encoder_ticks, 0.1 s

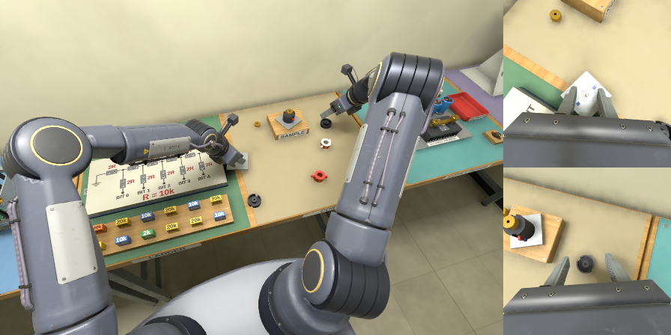R joints 28 44 -24 67 40 47 96, 569 -542 67, 50 14 -86, 28 -96 0, 64. L joints -15 66 24 82 137 -26 -10, 521 -164 31, 19 -47 -86, -93 -36 -1, 36. Torso joints 539. Camera 41 -28 691, 53 -20 -82, -36 -93 0
2364,2553,1774,2809,2505,2585,3136,64,1881,2797,2316,2984,3602,1754,1930,36,539

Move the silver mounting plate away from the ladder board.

2364,2553,1775,2808,2505,2585,3136,64,1879,2796,2315,2985,3602,1754,1931,0,539
